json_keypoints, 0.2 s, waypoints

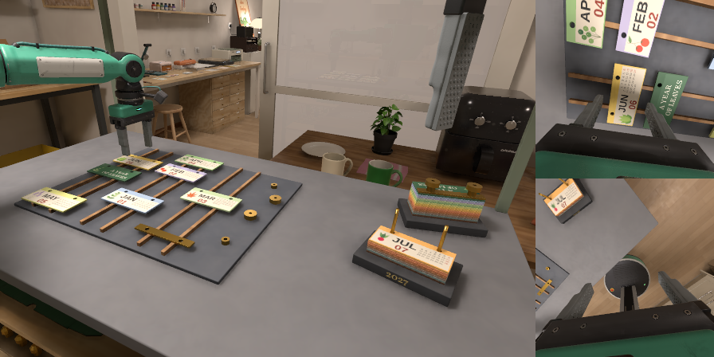R 498 -59 334, 0 0 -100, 0 -100 0, 110. L 409 776 65, 0 -1 -100, -83 -56 1, 72. Base. Camera 269 -131 387, 48 77 -43, 86 -51 4
{"right": {"points": [497.9, -58.5, 454.3, 497.7, 6.3, 334.1, 497.6, -123.7, 334.4]}, "left": {"points": [409.3, 777.9, 185.2, 371.2, 750.5, 65.6, 447.3, 802.1, 64.9]}, "base": [0.0, 0.0, 0.000]}

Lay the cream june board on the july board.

{"right": {"points": [497.9, -59.9, 454.2, 497.7, 5.0, 334.1, 497.7, -125.0, 334.2]}, "left": {"points": [406.6, 781.1, 182.0, 368.6, 754.2, 62.2, 444.7, 805.8, 61.7]}, "base": [-0.2, -0.1, 0.001]}
